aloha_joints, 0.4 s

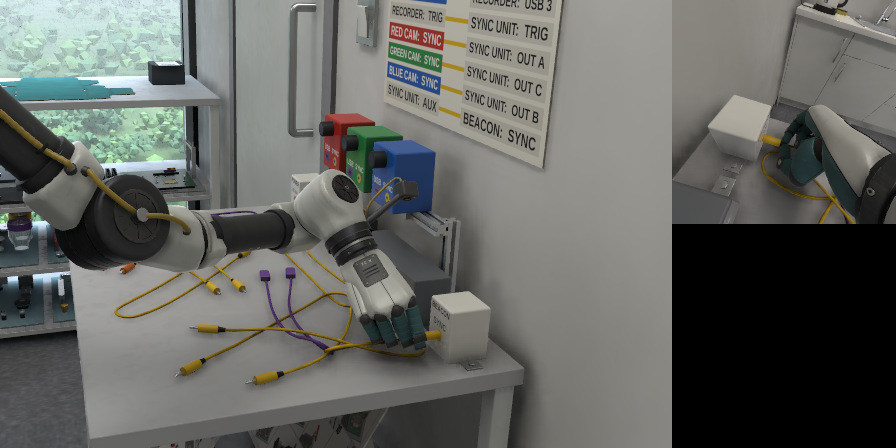R joints 28 25 52 -22 -89 136, 430 -601 19, 24 -33 -91, -77 -64 3, 0, tips 16 40 105, 19 54 108, 7 44 66, -10 42 58, -22 41 52. Torso joints 378. Base. Camera -469 -888 494, 87 39 -31, 42 -91 3
[0.492, 0.441, 0.906, -0.383, -1.560, 2.374, 0.00, 0.016, 0.040, 0.105, 0.019, 0.054, 0.108, 0.007, 0.044, 0.066, -0.010, 0.042, 0.058, -0.022, 0.041, 0.052, 0.378, 0.000, 0.000, 0.000]

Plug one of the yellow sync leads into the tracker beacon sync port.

[0.500, 0.439, 0.896, -0.386, -1.553, 2.372, 0.07, 0.017, 0.032, 0.106, 0.018, 0.063, 0.107, 0.006, 0.043, 0.073, -0.010, 0.040, 0.065, -0.022, 0.040, 0.058, 0.378, 0.000, 0.000, 0.000]
